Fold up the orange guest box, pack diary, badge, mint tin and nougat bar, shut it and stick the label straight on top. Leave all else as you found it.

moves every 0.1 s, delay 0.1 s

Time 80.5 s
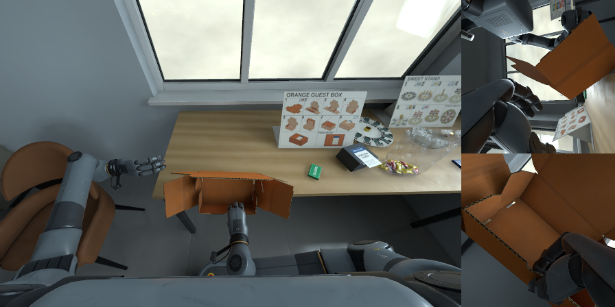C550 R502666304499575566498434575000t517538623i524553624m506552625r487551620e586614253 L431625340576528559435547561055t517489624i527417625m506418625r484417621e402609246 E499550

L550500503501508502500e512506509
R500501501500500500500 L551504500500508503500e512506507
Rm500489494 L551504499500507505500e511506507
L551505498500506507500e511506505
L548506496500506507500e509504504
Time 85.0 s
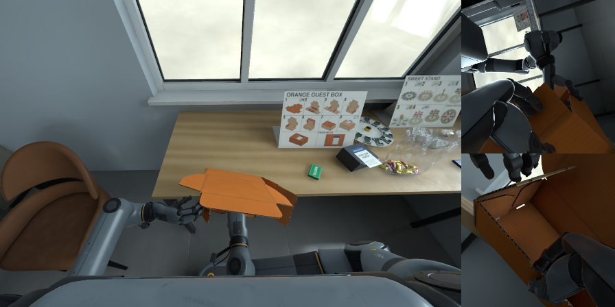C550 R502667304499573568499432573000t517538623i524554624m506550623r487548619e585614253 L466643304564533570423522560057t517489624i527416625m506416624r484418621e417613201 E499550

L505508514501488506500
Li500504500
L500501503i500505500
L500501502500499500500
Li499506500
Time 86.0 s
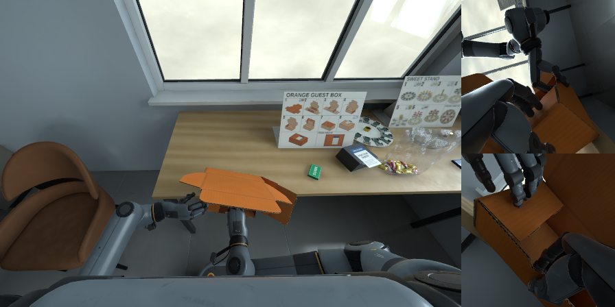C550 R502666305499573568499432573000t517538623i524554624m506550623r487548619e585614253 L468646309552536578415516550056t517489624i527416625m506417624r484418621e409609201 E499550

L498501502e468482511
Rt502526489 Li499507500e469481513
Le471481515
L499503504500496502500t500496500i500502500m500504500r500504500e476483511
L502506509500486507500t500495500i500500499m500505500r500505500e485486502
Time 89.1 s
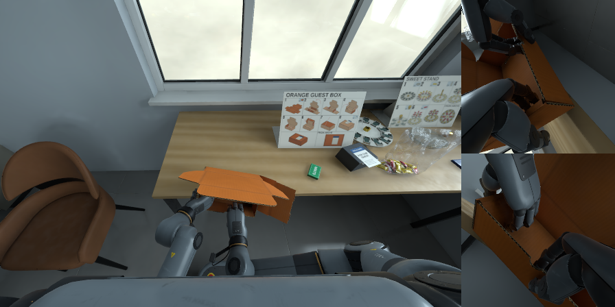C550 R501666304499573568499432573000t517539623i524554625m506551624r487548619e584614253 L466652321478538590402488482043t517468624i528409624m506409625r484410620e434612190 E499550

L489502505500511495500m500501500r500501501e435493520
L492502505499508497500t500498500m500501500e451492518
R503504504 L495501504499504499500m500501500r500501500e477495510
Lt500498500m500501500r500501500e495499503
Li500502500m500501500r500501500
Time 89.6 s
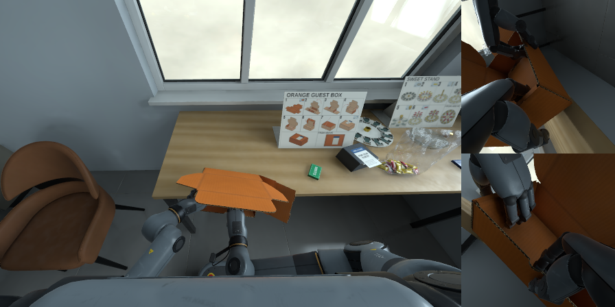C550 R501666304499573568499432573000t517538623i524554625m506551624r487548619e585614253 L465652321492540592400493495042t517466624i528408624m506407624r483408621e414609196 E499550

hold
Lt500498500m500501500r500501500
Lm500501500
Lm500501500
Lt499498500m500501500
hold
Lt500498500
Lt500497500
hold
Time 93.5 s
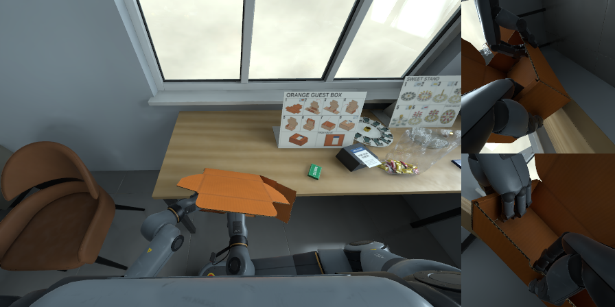C550 R502666304499573568499432573000t516538623i524553624m506551624r487548619e585614253 L464652321492540591400493494006t518444620i526423626m506421626r484419622e414609196 E499550

hold
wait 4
R501499502495499500500t500515495i499491496m500496499 L499501504496499500500t500506502i499510498m500505498r500502499
R502496503490499499500t500501500i500499500m500499500 L499502507491498499500t501496497i499516496m500508497r500503498
R503492505484498498500t500499500i500501500m500501500r500501500 L499503510485498498500t502486492i498522495m500511497r500505498
R504489506479498497500t500499500i500502500m500502500r500502500 L498504511480498497500t503479488m500508498
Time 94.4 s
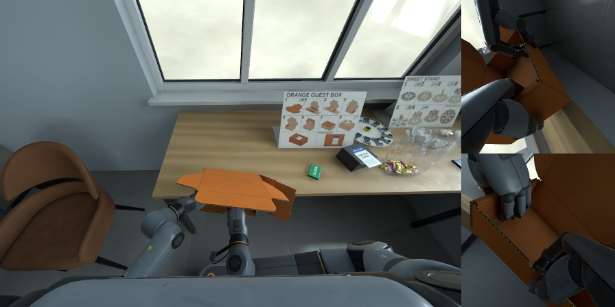C550 R502664305499582557497443582000t517536624i524554624m506551624r487548619e588613253 L465653322491551585400494493005t517448621i526427625m506424624r485422621e416612199 E499550

R504486507475497496500t499499500i500502500m500503500r500503500e516487508 L497506513475497497500t504479488i499517496m500506499r500502500
R503484508473496497500t499498499i500503500m500503500r500504500e513487513 L497507513472496498500t505478488r500502500
R502483511471496498500t500492499i501508500m500511500r499509500e509487516 L497509512470496498500
R502485512471496498500t500485499i501514500m500516500r499514501e504489518 L497510510471496499500i499515496
R501487511473496498500t501483500i502518500m500515500r498518502e501489520 L497511508473496500500
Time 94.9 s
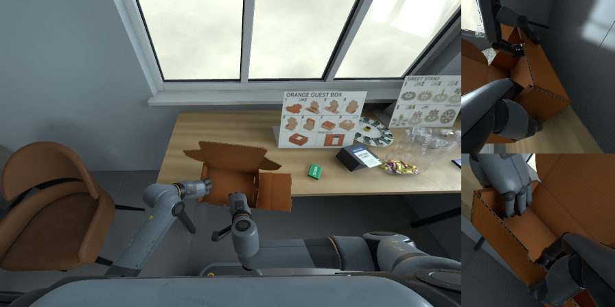C550 R504657308502600510489491599017t516528623i525562624m506562624r486558619e594606259 L464657327491587549401495490005t515448621i526429625m506425625r485421621e417618221 E499550

R501489510476496498500t501482501i502519501m500516501r498519502e498490521 L497511506476496500500t508477487
R501492509481497499500i501514501m500515501r499514501 L498509503480497500500
R501494507485498500500t500494500r499513500 L498508501485498501500
R501497505490499500500t500498500 L498509500490499501500
R501494505494500500500 L498509500493499501500
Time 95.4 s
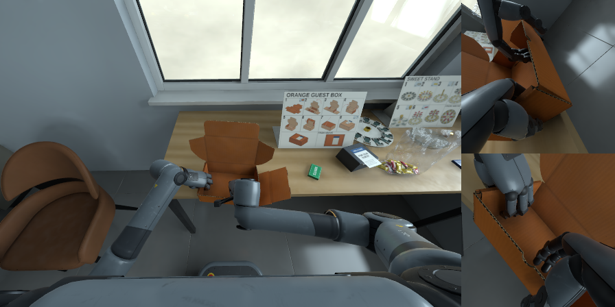C550 R505653311503597477484523596054t517511623i527582625m506581625r484581621e593602268 L465659328491598519401493487005t515448621i526430624m506425624r485421621e418620236 E499550

R502477506495507499500 Lt505480489i499516496m500508498r500504500
R503459509495512499500m500501500
R508456512494503499500
R515462514494490499500
R523471513500481500500
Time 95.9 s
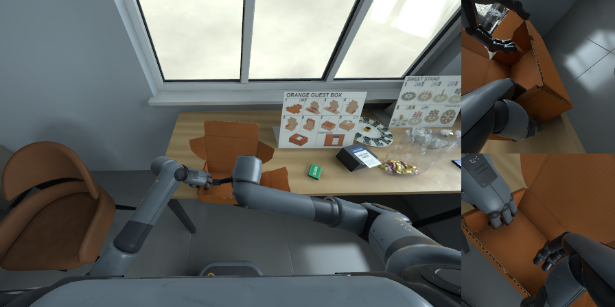C550 R508637314503595468489532594055t517511624i527582625m506582625r484582621e594598273 L465659329491598517401493486004t514449621i526431624m506425624r485421621e419620237 E499550

R527478509506477502500e535474491
R530481506509476503500
R531484505510476504500
R534489505510478506500 L497509499498501502500
R537492506512480509500
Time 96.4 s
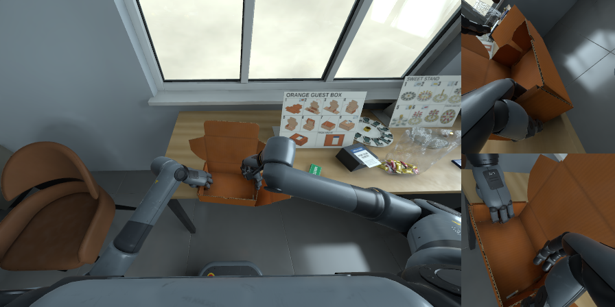C550 R523626319508598484449518584055t517511624i527582625m506583625r484582621e614583261 L465659328491598517401493486004t514449621i526431624m506426624r485421621e419620237 E499550

R538494505513481512500
R537496504512482512500
R533497505511484511500
R529498506510485511500
R527499506508487510500e504455488 Le499500500
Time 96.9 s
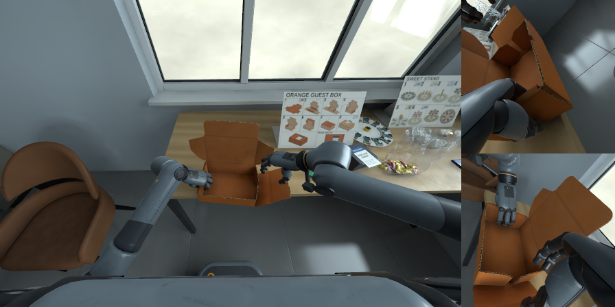C550 R543623321487599508422485560055t517511624i527582625m506583625r484583621e627555240 L465659329491598517401493487004t514449621i526431624m506426624r485421621e418620238 E499550

R526501508506491508500e501477491 Le499500500
R524503508505492507500e501505490
R523504507504492507500e501524485
R524504507503491508500
R536507510504488511500
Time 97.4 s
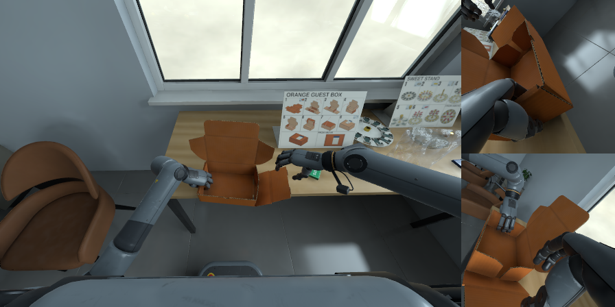C550 R557624325470594515417467545055t517511624i527582625m506583625r484583621e627559233 L465659329491598517401493487004t514449621i526431624m506426624r485421621e419620238 E499550

R547511514506485516500
R548516515506483518500
R540522515506483517500
R521534516504485515500
R502545515502487513500
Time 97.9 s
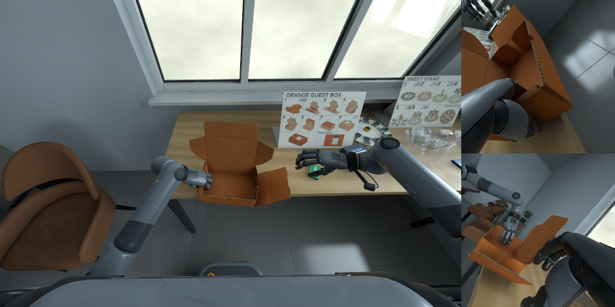C550 R577633332439578513424437516055t517511624i527582625m506583625r484583621e616589242 L464659329491598517401493487004t514449621i526431624m506426624r485421621e418620238 E499550

R492543513501490509500
R491532510500493506500
R494517506500495503500
R498506502
hold
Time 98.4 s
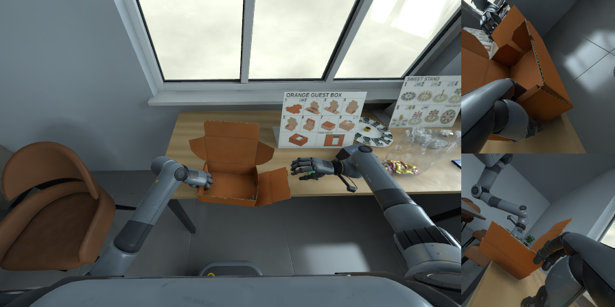C550 R574646336429570507431428505055t517511624i527582625m506583625r484583621e606597258 L465659328491598517401493487004t514449621i526431624m506426624r485421621e419619237 E499550

hold
hold
hold
R499501502
R499502502
hold
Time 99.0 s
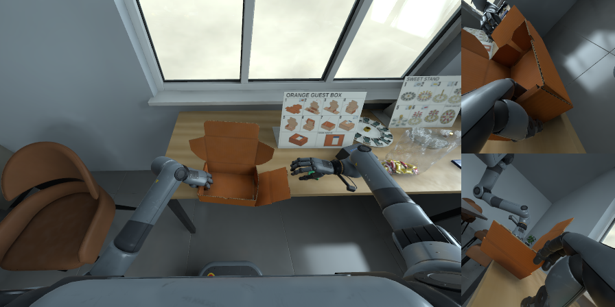C550 R574647336429570506430429506055t517511624i527582625m506583625r484583621e606597258 L465659329491598517401493487004t514449621i526431624m506426624r485421621e419620238 E499550

hold
hold
R496502495502503500500e507500486
R492504487505505500500
R489506477509507500500
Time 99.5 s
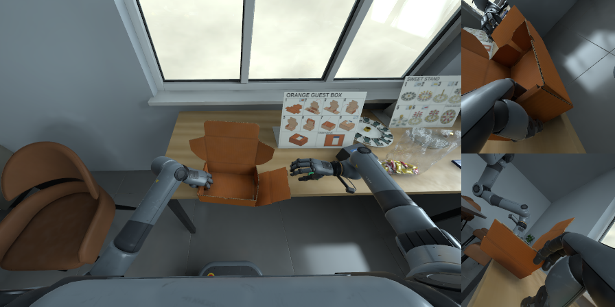C550 R572648332430570514430429505055t517511624i527582625m506583625r484583621e608597252 L465659328491598516401493487004t514449621i526431624m506426624r485421621e419619237 E499550

R486506475511509501500
R479500484507506502500
R471493498502501503500
R463485505501498502500e499502499
R457479506500496502500e501500503
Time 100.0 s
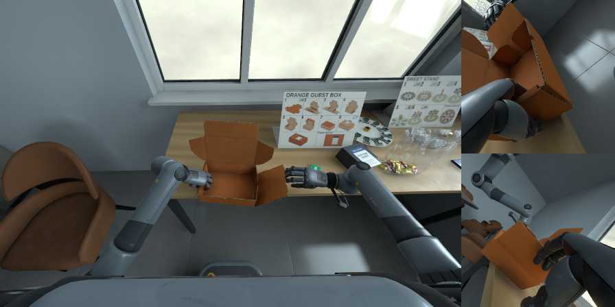C550 R557644327429566523433426502055t517511624i527582625m506583625r484583621e609600237 L465659328491598516401493487004t514449621i526431624m506426624r485421621e419619237 E499550

R456478505500495501500e500500506
R457480505500495500500
R459483505500495500500
R462489504500496499500
R464495505
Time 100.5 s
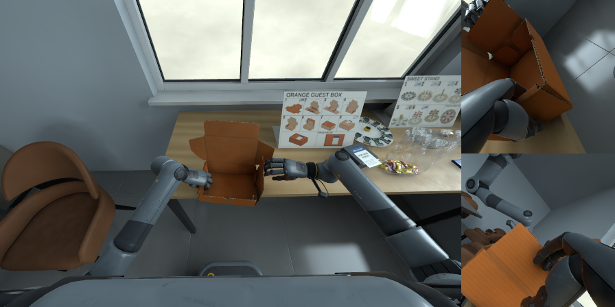C550 R537635329427566517432426497055t517511624i527582625m506583625r484583621e608601242 L465659328491598517401493487004t514449621i526431624m506426624r485421621e419620238 E499550

R468503505e493505509
R475511504500500499500
R482518503499501496500i500503500
R486523503498502488500
R488522503498503482500i500502499
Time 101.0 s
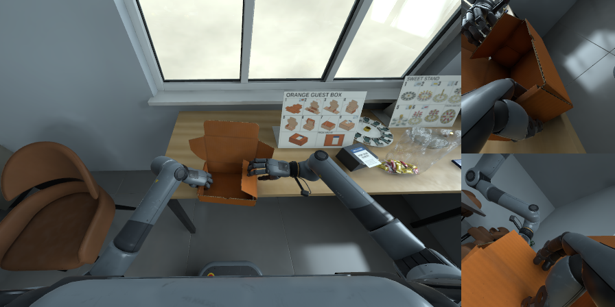C550 R524642331433572517426432498056t517511624i527584625m506583625r484583621e605602247 L465659329491598517401493487004t514449621i526431624m506426624r485421621e418619238 E499550

R494514502499502486500
hold
R499502501i500498500
Rt500501500
R499502501500500498500t500505500i500496501m500498500r500497500
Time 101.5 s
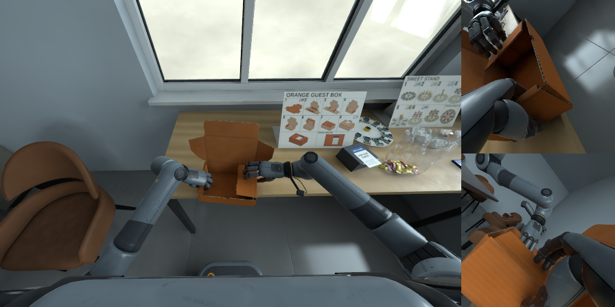C550 R523645331443580517419442500057t517510624i527585624m506583625r484583621e607600248 L465659329491598517401493487004t514449621i526431624m506426624r485421621e419620238 E499550

R497507502499502488500t500508499i500495500r500495500
R495513503498503478500m500498499
R494515503497504476500t501506500i500495500m500498500r500496500
R495516503498504477500t501505500i500495500m500497499r500497500
R496516502498503477500i500495500m500497500r500497500
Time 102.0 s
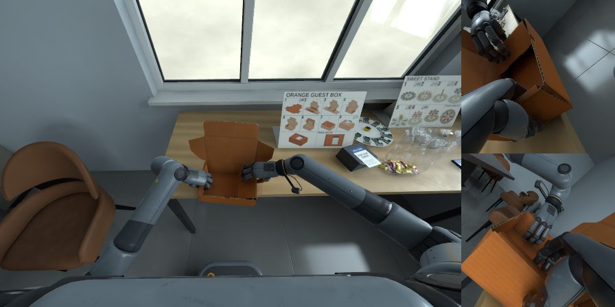C550 R523651331474595516404473506048t517516623i527580624m506580624r485577621e610592256 L465659329491598517401493487004t514449621i526431624m506426624r485421621e419620238 E499550

R497516502498503477500t500505500r500497500
R498516502498503478500i500496500m500498500
R499514502498503480500t500505500i500496500m500498500r500497500
R500510503498503483500t500505500i500495500m500497500
R501507503499503485500t500506499i500495500m500497500r500497500
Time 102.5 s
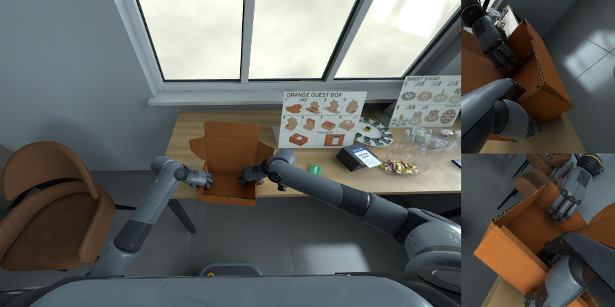C550 R524659332515598512402514512038t517521623i526575624m506576624r485572621e605593266 L465659329491598517401493487004t514449621i526431624m506426624r485421621e419619238 E499550

R501504502500502489500t500507499i500494500m500496500
R502503501499501492500t500508499i500494500m500496500r500497500
R503504501t500508499i500492499m500496499
R503504500t501509499i499492499m500496499r500497500
R503504500500500500500t500510498i499492499m500495499r500497500
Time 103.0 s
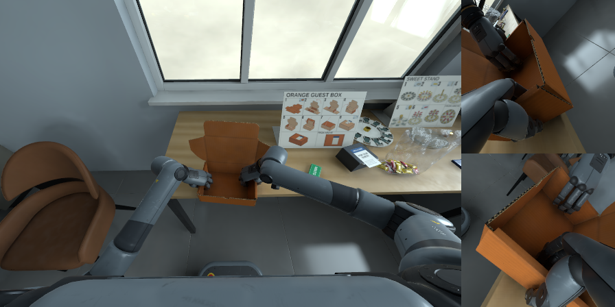C550 R525659332524596511404522514027t517527623i526571624m506571624r485569621e603593268 L465659329491598517401493487004t514449621i526431624m506426624r485421621e419620238 E499550

R502502500500499502500t501509498i500493499
Rt501511498i499491499m500496500r500497500
Rt501511497i499491498m500495499
R500502501500500500500t501512497i499490498m500495499r500497500
Rt501514496i499489497m500494499r500497499
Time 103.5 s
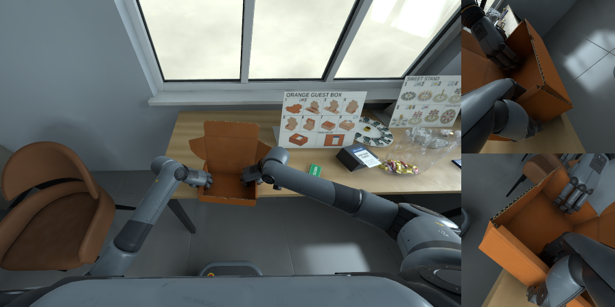C550 R525659331522597512403521513021t516530622i525568624m506567624r486566621e604593267 L465659329491598517401493487004t514449621i526431624m506426624r485421621e419620238 E499550

Rt502515496r500497499
R500501501500500501500t502516496i499490497m500495499r500497499
R502501500500499506500t502517495i499490497
R505500500500498511500t502517495i499490497m500495498
R505501500501497514500t502517494i499489497m500495498r500498500
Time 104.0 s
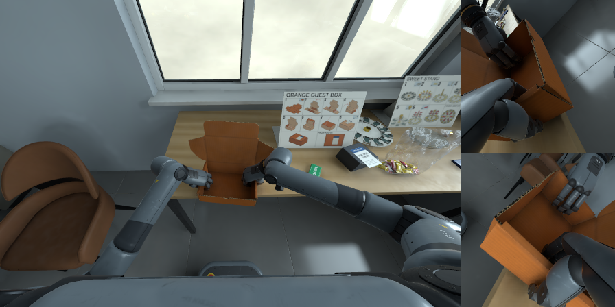C550 R527659331511599512401510512012t516535621i525564623m506564623r486563620e606592265 L465659328491598516401493487004t514449621i526431624m506426624r485421621e419619238 E499550

R502501501501498513500t503516495i499488497m500494498
R500500501501499508500t503515495i499488496m500494498
Rt503516495m500494499r500498499
Rt503516494i499489496m500495499r500498499
Rt503517493
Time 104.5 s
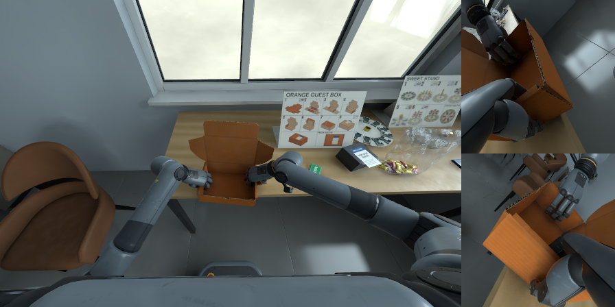C550 R527659331502599514401500511004t516538621i525559623m506559623r486560620e609591261 L464659329491598517401493487004t514449621i526431624m506426624r485421621e418619238 E499550

Ri499489497m500495499r500499500 L497508499t505484492i499512497m500505499
R497500504t503518493 L497507500t502494498i500504499m500502500r500501500
R496498506i499489496m500495498 L496506502499499502500t500501500i500499500m500499500r500499500
R496499510500498500500t503520493i499488496m500494498r500499500 L495506507t500501500r500498500
R495499515500497500500m500493497 L494505513499501501500t500501499i500497500m500498500r500497500
R495500519499498500500 L494505518t500501499i500496501m500497500r500497500
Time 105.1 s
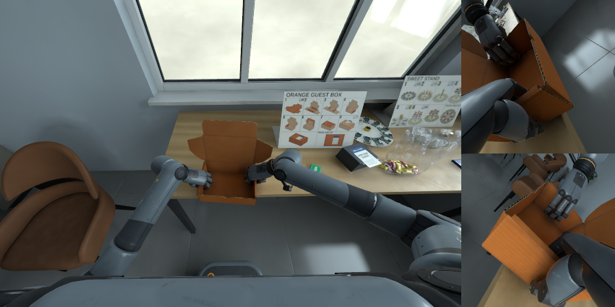C550 R526658334501599514400500509004t516539621i525559624m506559623r486561620e607591265 L464659330490598516401492486008t514452622i526432623m506425624r484420621e418619240 E499550

R495500522499498500500t503520492i499486494m500491496r500498500 L495505523499502501500t500501499i500495501
R495500523500497500500 L495505525498503501500t500501500i501494502m500500499r500501500
R494500523500496500500 L494505526499504501500i501492502m500503500r500502500
R494500523500497500500 L494505527499504500500i501491502m500504500r500504500
R494500522500497500500i499487495r500498500 L494505527499505500500i501490502m500504500r500504500
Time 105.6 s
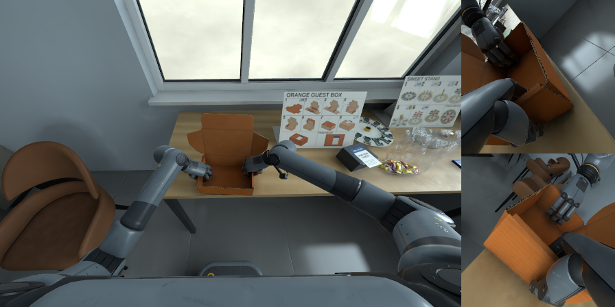C550 R524658346501599514400500503004t516538622i525558624m506558623r486559620e600591274 L462659342491599513401492491010t514455622i525432623m506425623r484420621e419616254 E499550

R494500520500497500500 L495506524499505500500t500499499i501489502m500504500r500505500
R495500516 L495506521500504501500t500498499i501489502m500505500r500505500
R496502511500499501500r500498499 L496507515500503501500i501488502m500505500r500505500
R496503507500499501500 L497508510i501487502m500505500r500505500
R497502504 L497509507t500497499r500504500
